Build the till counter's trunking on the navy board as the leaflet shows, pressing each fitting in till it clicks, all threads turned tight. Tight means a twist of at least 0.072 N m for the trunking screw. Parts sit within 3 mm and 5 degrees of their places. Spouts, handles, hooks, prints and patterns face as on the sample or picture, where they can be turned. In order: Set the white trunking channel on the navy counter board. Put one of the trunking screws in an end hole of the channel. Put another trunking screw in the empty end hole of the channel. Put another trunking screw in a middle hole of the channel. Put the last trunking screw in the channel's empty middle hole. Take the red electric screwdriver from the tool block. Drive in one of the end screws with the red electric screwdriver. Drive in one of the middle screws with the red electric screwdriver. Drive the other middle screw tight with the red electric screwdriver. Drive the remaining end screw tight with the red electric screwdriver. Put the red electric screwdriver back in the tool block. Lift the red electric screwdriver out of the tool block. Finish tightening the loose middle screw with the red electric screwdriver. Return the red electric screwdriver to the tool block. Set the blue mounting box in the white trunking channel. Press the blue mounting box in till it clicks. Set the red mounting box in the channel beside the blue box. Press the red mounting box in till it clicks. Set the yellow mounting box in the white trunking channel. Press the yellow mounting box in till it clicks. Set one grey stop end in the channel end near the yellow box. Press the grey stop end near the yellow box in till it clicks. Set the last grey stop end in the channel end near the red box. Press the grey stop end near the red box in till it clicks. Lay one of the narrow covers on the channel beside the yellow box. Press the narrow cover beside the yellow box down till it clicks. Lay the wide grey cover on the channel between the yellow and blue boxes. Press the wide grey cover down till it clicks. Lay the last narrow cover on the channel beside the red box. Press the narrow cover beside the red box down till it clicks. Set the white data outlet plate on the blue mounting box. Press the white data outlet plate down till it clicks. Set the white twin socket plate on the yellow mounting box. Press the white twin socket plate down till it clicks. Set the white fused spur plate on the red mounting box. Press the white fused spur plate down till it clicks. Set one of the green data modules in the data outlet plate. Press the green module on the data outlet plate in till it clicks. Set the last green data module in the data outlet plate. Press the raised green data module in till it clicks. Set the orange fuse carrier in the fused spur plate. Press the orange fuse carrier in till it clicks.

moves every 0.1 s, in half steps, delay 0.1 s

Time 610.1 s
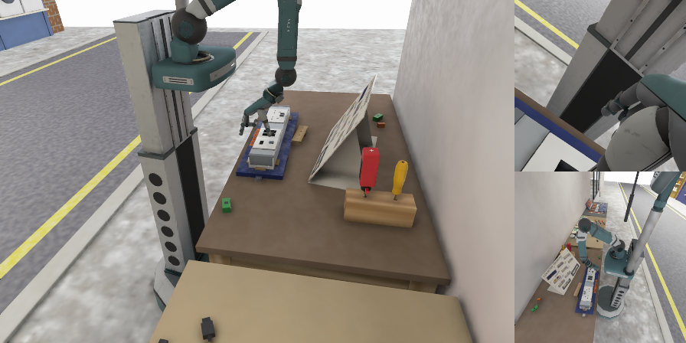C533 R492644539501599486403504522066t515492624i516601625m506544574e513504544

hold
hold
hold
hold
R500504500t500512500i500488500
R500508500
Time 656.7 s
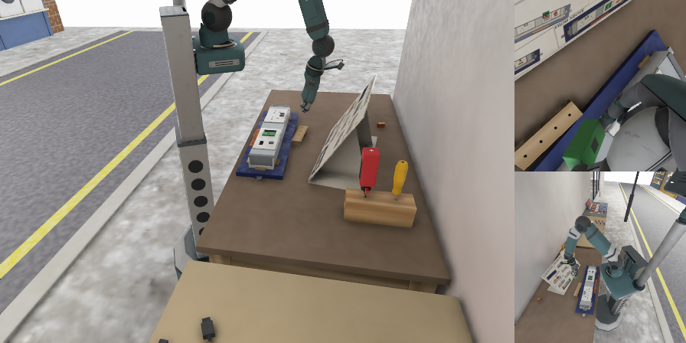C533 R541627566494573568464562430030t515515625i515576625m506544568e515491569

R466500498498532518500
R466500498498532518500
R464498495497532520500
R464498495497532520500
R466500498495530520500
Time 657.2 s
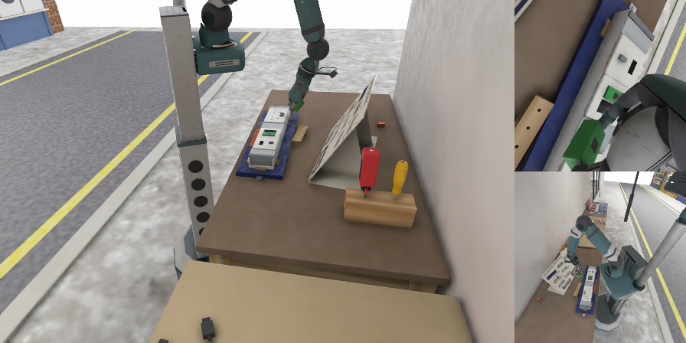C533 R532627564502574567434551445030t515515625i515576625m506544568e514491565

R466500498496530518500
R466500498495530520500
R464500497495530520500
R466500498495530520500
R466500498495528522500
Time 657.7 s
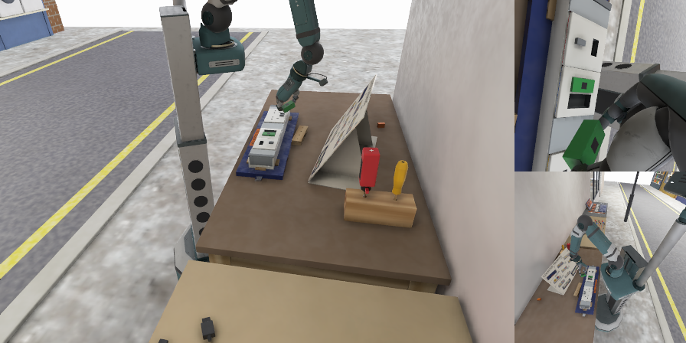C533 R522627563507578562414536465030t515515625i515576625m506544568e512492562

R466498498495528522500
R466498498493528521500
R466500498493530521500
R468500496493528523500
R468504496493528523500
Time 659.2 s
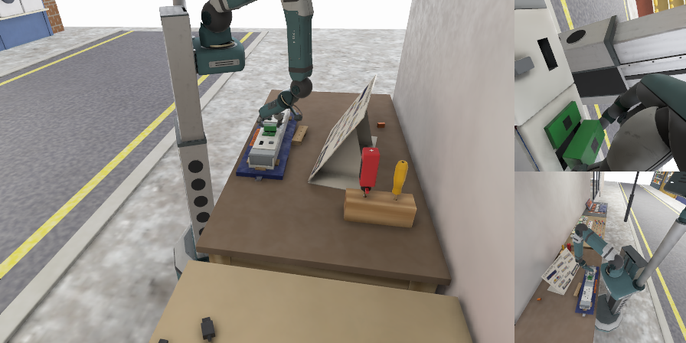C533 R506647561504586551400500508030t515515625i515576625m506544568e519513546

R502498500
R502498500498500500500
R500500500498502502500
R500500502498502502500
R500500502498502502500
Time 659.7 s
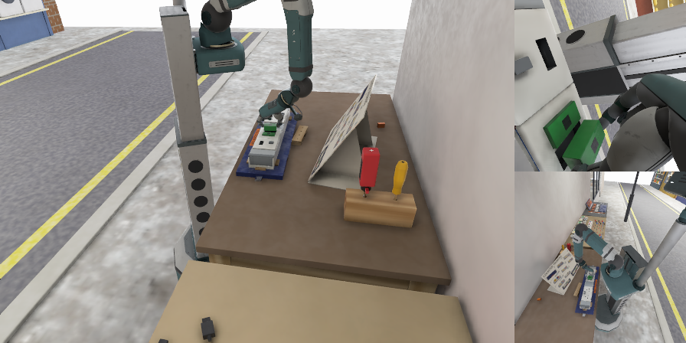C533 R506646561504587550400499508030t515515625i515576625m506544568e519512547

R502500502498502502500
R500500500498502502500
R500500500498502502500
R500500500496502501500
R502500502496502501500
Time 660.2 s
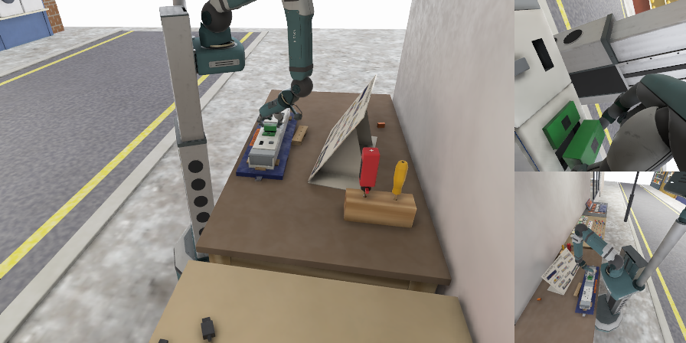C533 R506647561503588548401498510030t515515625i515576625m506544568e520512547

R500500502498502502500
R500502500498502502500
R500502500498502502500
R502500500498502502500
R502500502498502502500
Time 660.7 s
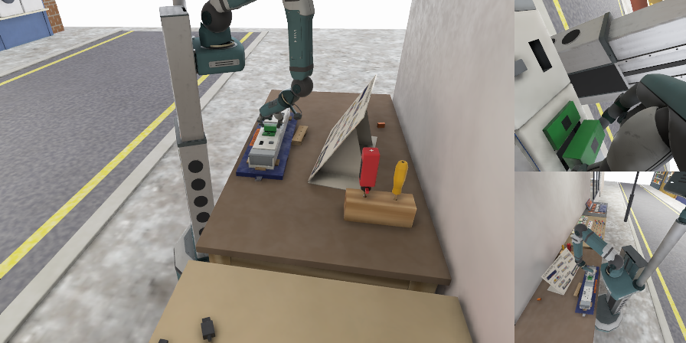C533 R506647561503589545401497512030t515515625i515576625m506544568e520512548

R500502502496502501500
R500504502498502502500
R500508500
R500510500
R500510500
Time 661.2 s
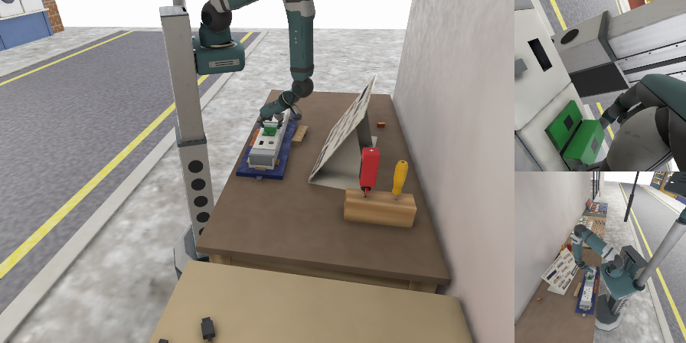C533 R507648561502590544401496513030t515515625i515576625m506544568e521513548

R500510500
hold
R500504500
R500502500
hold
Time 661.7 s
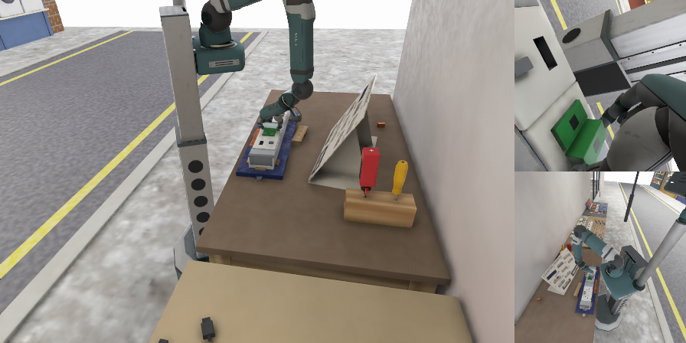C533 R506650561502590544401496513030t515515625i515577625m506544568e522515548

hold
R502502502
hold
R501502504500498500500
hold
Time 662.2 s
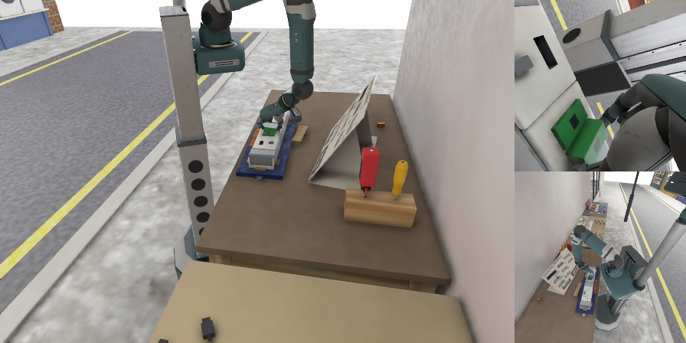C533 R507650562502590543401496513030t515515625i515577625m506544568e522515548

hold
R500500502t498504499i501495500
hold
hold
R501500504
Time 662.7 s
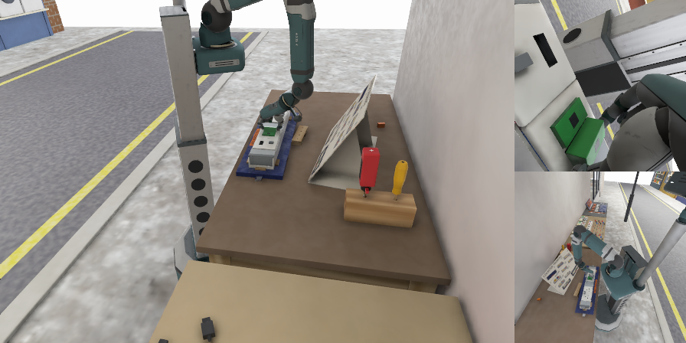C533 R507650562502590543401496512030t515516624i515577625m506544568e522515548

R501500504500498500500
R501500504
hold
hold
R500500498
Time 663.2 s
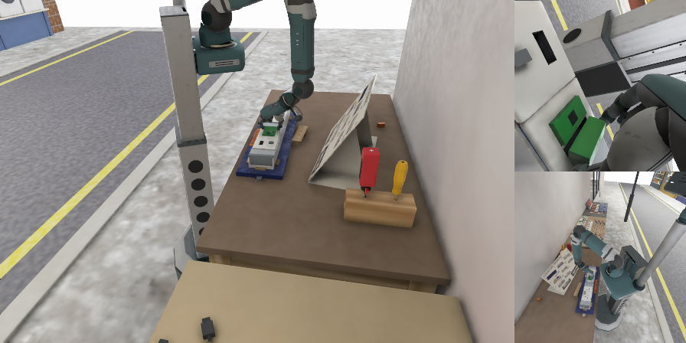C533 R507650563501590543401496512030t515516624i515577625m506544568e523515549

R499500496500502500500
R499500494500504500500
R499500492
R499500494500502500500t501504500
R499500494500502500500
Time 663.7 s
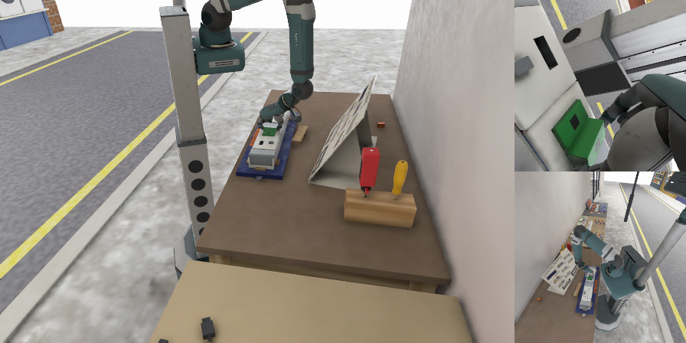C533 R507650561502590543401496514030t514516624i515577625m506544568e522515548

hold
hold
hold
R500500498498502500500
R501500494
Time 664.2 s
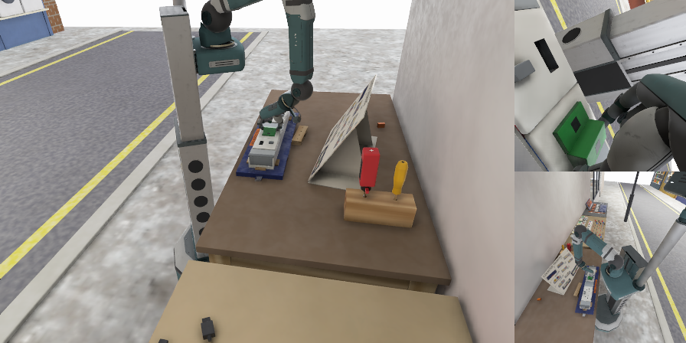C533 R506650561503590543401496515030t514515624i515577625m506544568e521515547

hold
Rt502505500
R500500498500500500500
hold
hold
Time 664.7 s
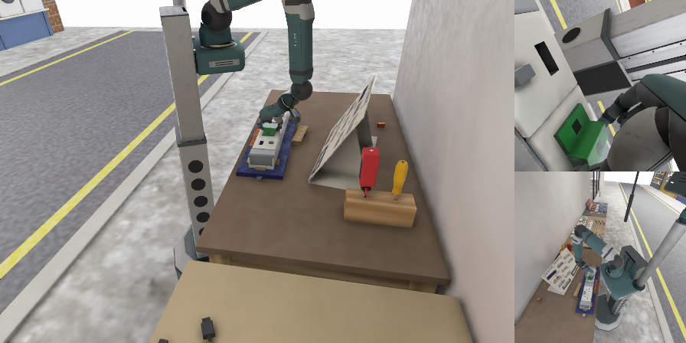C533 R506650560503590543401496516030t514515624i515577625m506544568e521515546

R500500498
R501500496500502500500
R501498494
R501498494500502500500
hold
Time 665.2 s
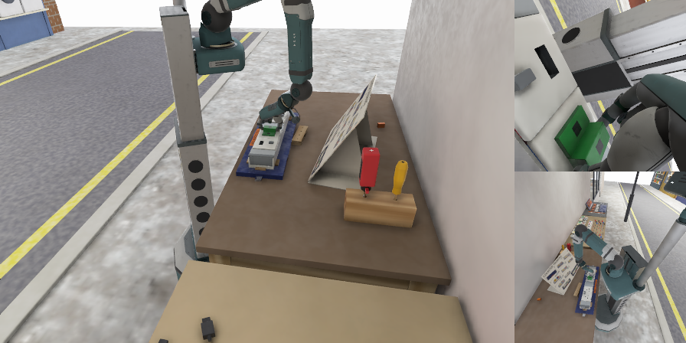C533 R506649559504590543402496517030t514515624i515577625m506544568e520515546

hold
Rt503504500
hold
hold
R500500500498500500500
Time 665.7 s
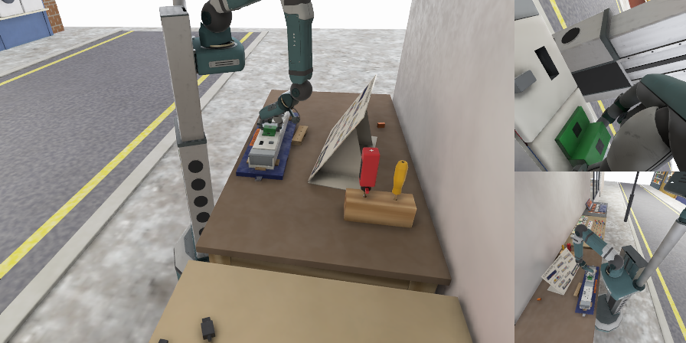C533 R506649559504590543402496517030t515515624i515577625m506544568e520515546

R500500502
R499498504496500499500
R499498504496500498500
R499498504496500498500
hold
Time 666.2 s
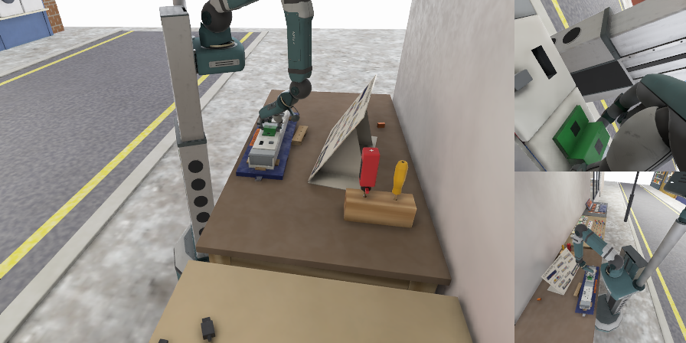C533 R506649560505591540402498518030t516515625i515577625m506544568e520513547

R500496502496502499500
R498496502
R498498504496500498500
R499498504
R500498502498500500500
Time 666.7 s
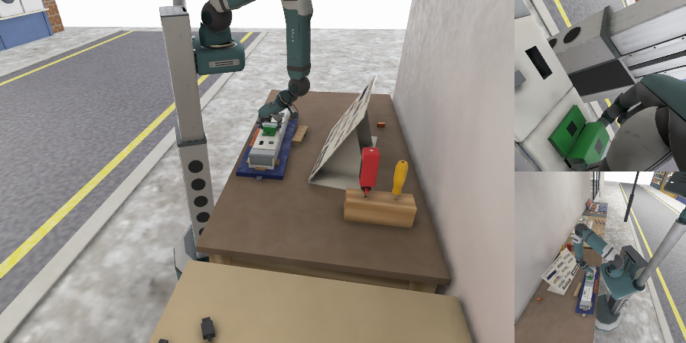C533 R506649560507592538402500518030t516515625i515576625m506544568e520512548

Rt499505500
hold
hold
hold
hold
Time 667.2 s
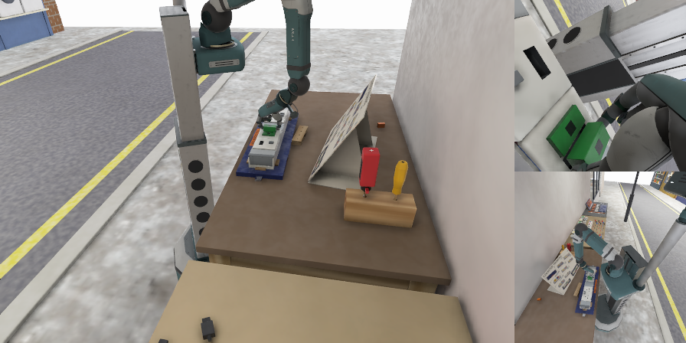C533 R506648561507593537402500518030t516515625i515577625m506544568e520511548

R500502500502498500500
hold
R500502500502498500500
R500502500502498500500
R500502500502498500500
R500500500502498500500
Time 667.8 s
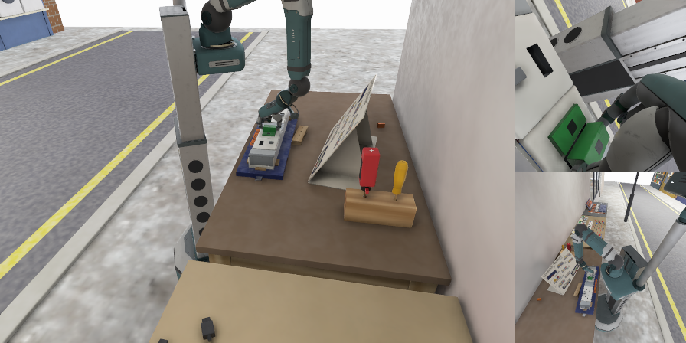C533 R506649561506592539401499517030t516515625i515577625m506544568e520512548

R500500500502498500500
R500502502502498500500
hold
hold
hold
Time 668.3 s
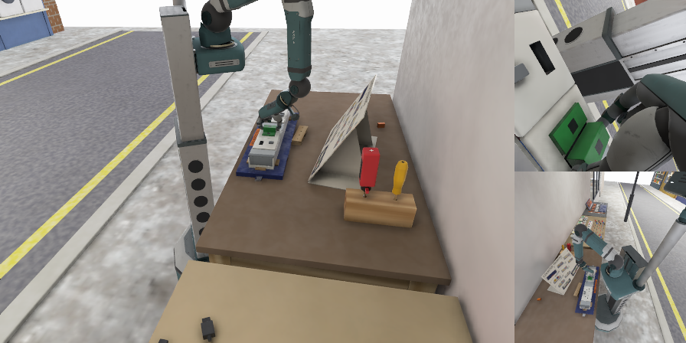C533 R506649561505591541401499516030t516515625i515577625m506544568e520513548

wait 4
R500500498
R500504498
R500508498
R500508500
R498506500
hold
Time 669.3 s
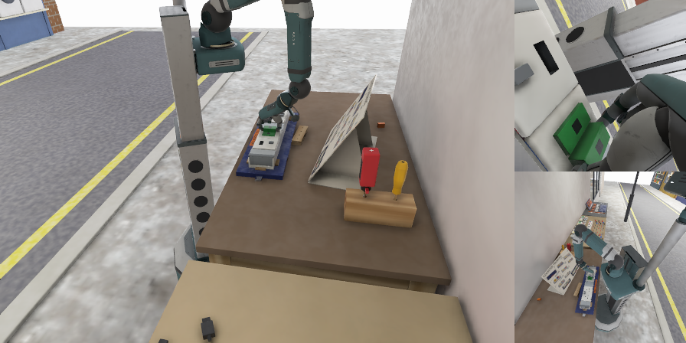C533 R506650561506591541401499516030t515515625i515577625m506544568e521514547

R500506502
hold
R500500500500500500500
hold
hold
hold
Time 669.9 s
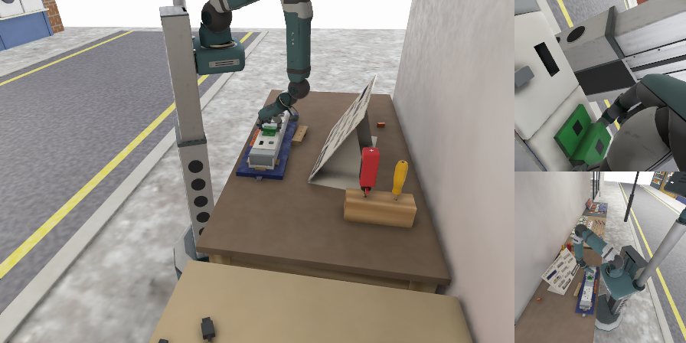C533 R506650560507591541401500516030t514515625i515576625m506544568e520514546

hold
hold
R501500504502498502500
hold
hold
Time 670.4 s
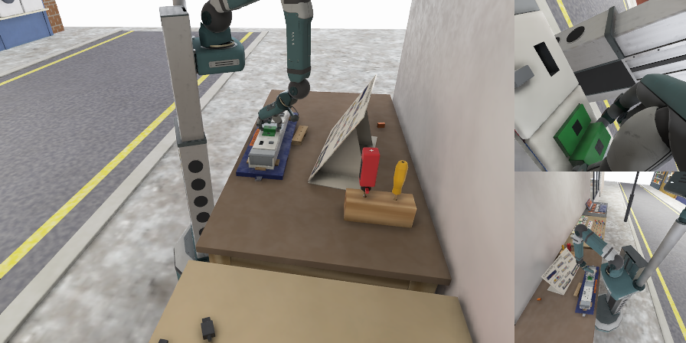C533 R506650560506591541401499516030t515515625i515576625m506544568e520514547

R500502502
hold
hold
R500500500
hold
hold
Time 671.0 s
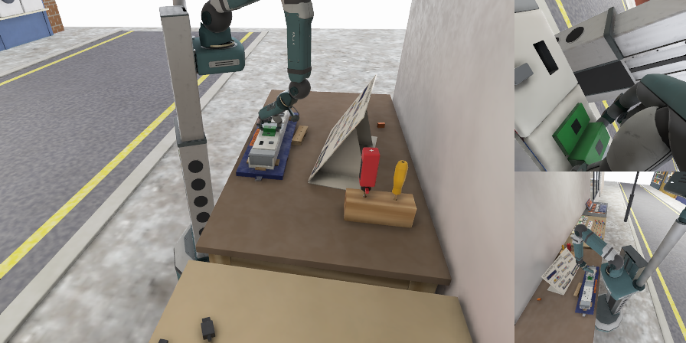C533 R506650561505591541401499515030t515515625i515576625m506544568e520514547

hold
Rt500503500i500498500
Rt500501500i500499500
Rt500498500i500502500
Rt500496500i500504500
Rt500494500i500507500m500500501
Rt500494500m500500503
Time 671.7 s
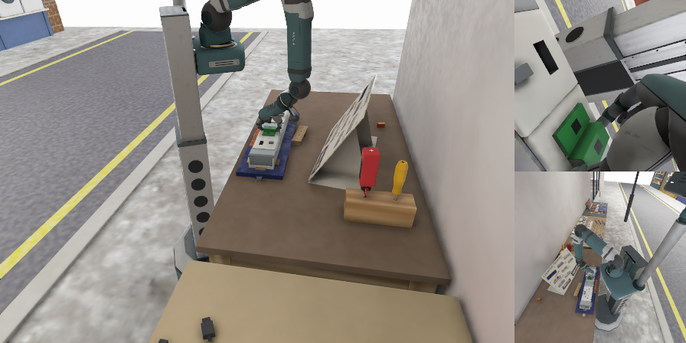C533 R506650561505591541401499515034t515513625i515580625m506544568e520514547

Ri500503500m500500504
Rt500499500m500500504
Rt500501500m500500503
hold
hold
R500492502
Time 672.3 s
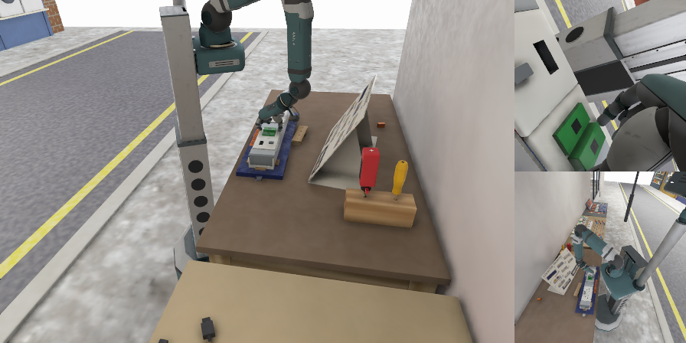C533 R506650561505591541401499515040t515509625i515584625m506543574e521514547

R500484502
R500478502
R500476502498500500500
R496484503494502497500
R491496505488506496500
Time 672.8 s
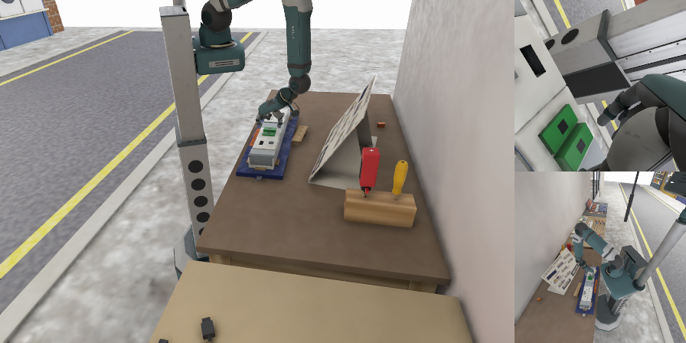C533 R506646561506591540401499516040t515509625i515584625m506543574e519510549

R489502509486508496500
R487502508485510494500
R487504510483510494500
R487504510483510494500
R487504510485510494500
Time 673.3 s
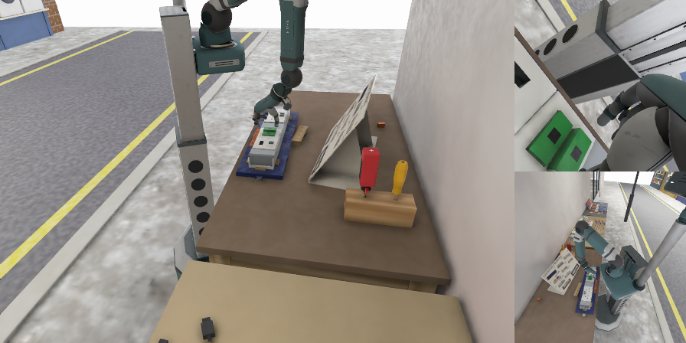C533 R503646563513596526403507523040t515509625i515584625m506543574e518506551

R485504510485512494500
R485504510485512492500
R487504508485510492500
R487504508485512492500
R487504510485512492500
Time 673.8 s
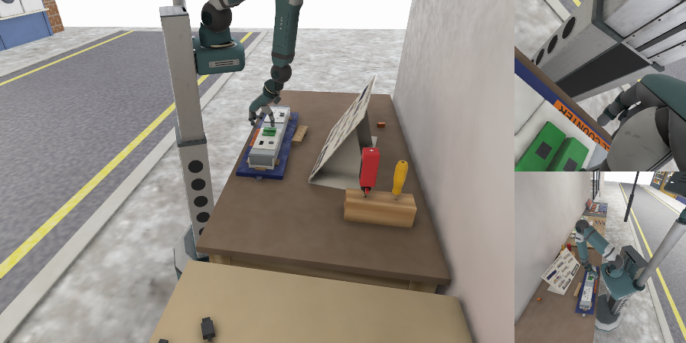C533 R499648565522597511407517532040t515509625i515584625m506543574e517503553

R487504510487512492500
R487506510489510493500
R491514507493508495500
R496522503496504498500
R498522500
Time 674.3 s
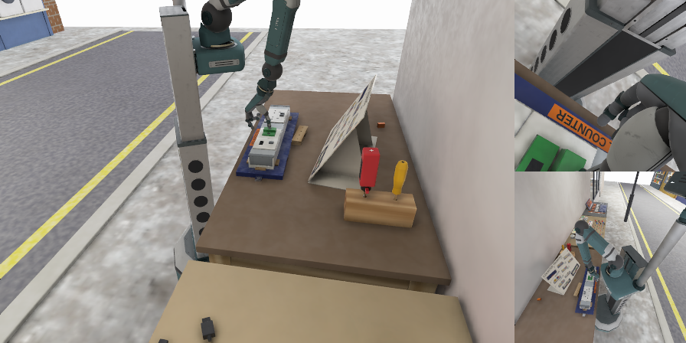C533 R497651567528596498411527538040t514508625i515584625m506543574e519505553

R500518500t501501500
R500516500500500500500t501503499
R502516500
R502520500t502505500
R504520499t502507500
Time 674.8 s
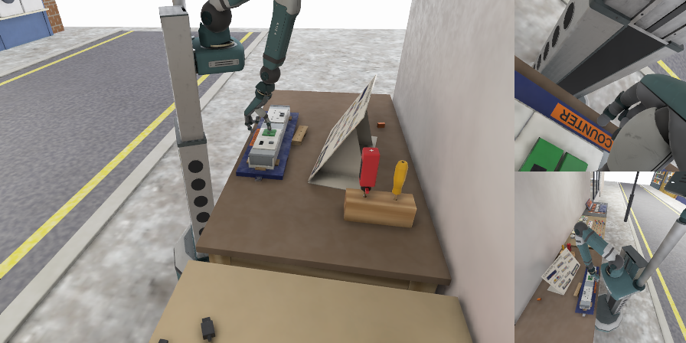C533 R496653567530595497412529538044t514504624i515584625m506543574e520508552

R506520499t503510501
Rt504511501
Rt505513501
Rt505515501
R510512499t506516501
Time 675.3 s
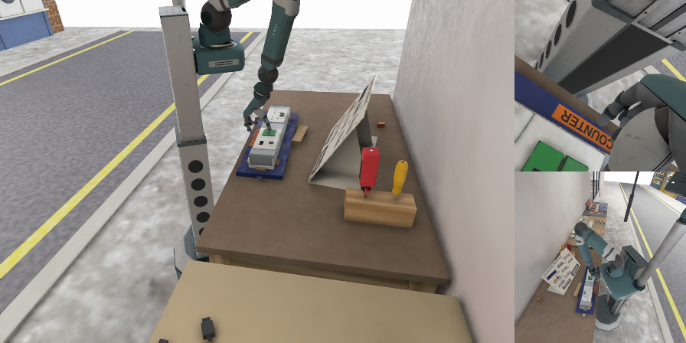C533 R495654567532595496412531537046t512503624i515584625m506543574e520508551

R510492499t506518501
R512470500503498506500t505513501i500495500
R518452498504488502500t502505500
R529446494505478495500t499501500i500495500
R536460488504470488500t498500500i500498500
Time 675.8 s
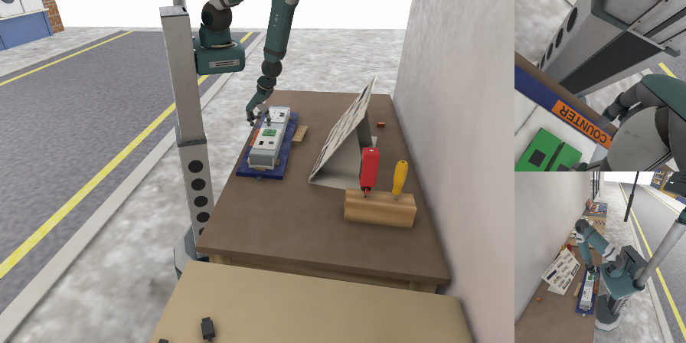C533 R500645566533595501410531530031t516515625i515579626m506543574e515498557

R540478485504466486500t499503500i500496500m500500498
R542488485504466486500t500501500i500498500m500500501
R542488485502466486500i500499500m500500501
R540488487500466486500t500499500i500501500
R542486485500466486500
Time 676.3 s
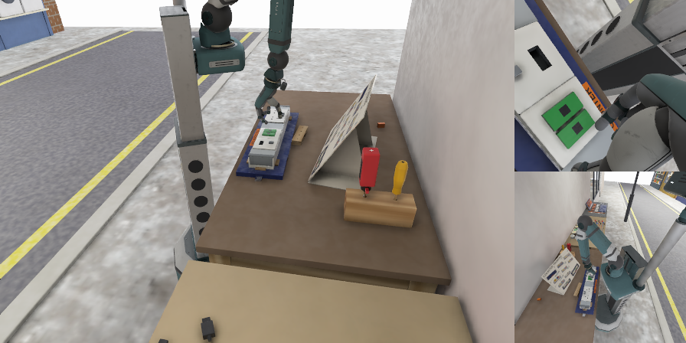C533 R511640563542589515409542502028t515517625i515577626m506543574e512492560

R542488485500466486500
R542488485500466486500
R542488485500466488500
R542488485498466488500
R542488485498466488500
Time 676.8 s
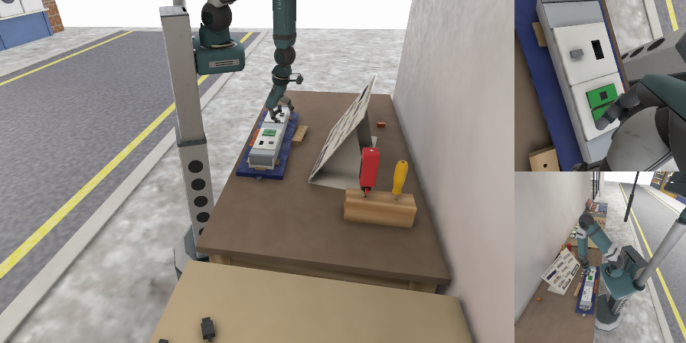C533 R522637560545585528418552477029t515516625i515577626m506543574e510490562

R542486485498466488500
R542486485498466488500
R544488486495466489500
R544488488495466489500
R544488488495464489500
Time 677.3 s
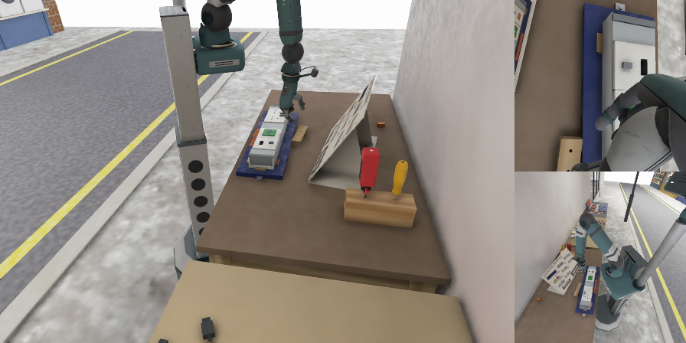C533 R534633556543581540435559451029t515516625i515577626m506543574e509488563

R542488487495464489500
R544486488493466489500
R544486488493466491500
R544486488493466491500
R542488489493468491500
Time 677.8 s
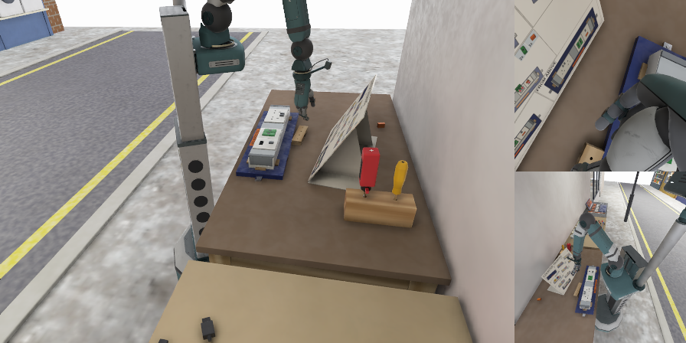C533 R545630553536580549460560431029t515516625i515577626m506543574e509487565

R537488491493470493500
R531490492495476493500
R523494493495482495500
R515496496496490498500
hold
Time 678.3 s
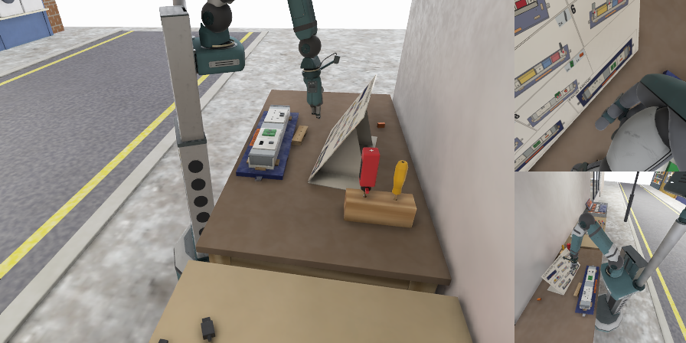C533 R553627551528581552481558421029t515516625i515577626m506543574e509488565

R500500502500500500500
hold
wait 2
B502500505
B508500519
B516501537
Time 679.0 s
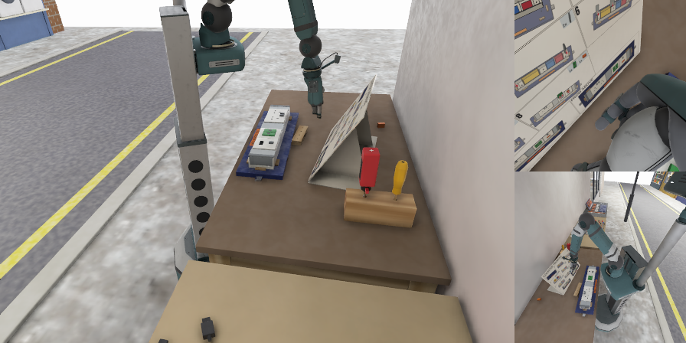C533 R554627552528581552482558420029t515516625i515577626m506543574e510488566

B522501552
B525501557
R502500502 B524501554
B519501544
B511500527
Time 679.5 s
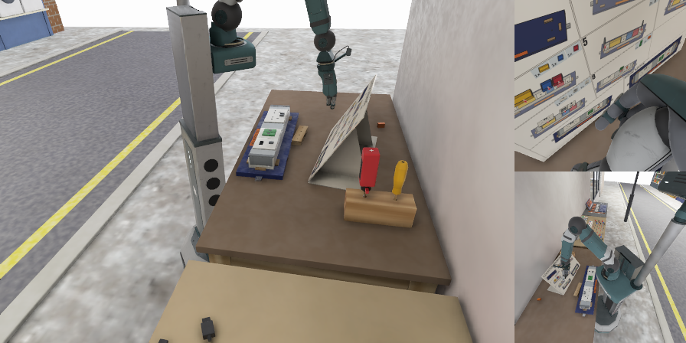C533 R570627575518581556496558418029t515516625i515577626m506544574e524488581

R497498497
hold
hold
hold
hold
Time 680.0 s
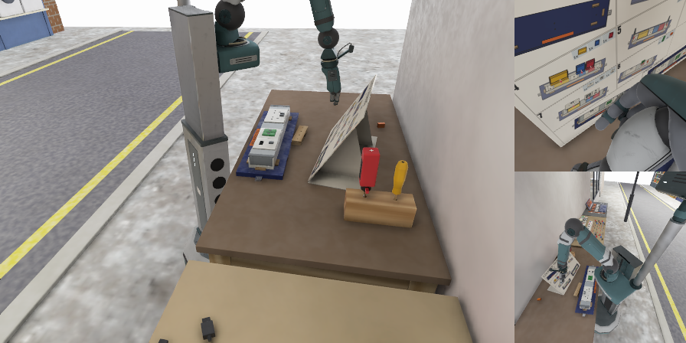C533 R572627582516581557500558418029t515516625i515577626m506543574e527488586

R501502503499492497500
R502504505497484497500
R503506510494476493500
R506508513493470491500
R506508513493466491500
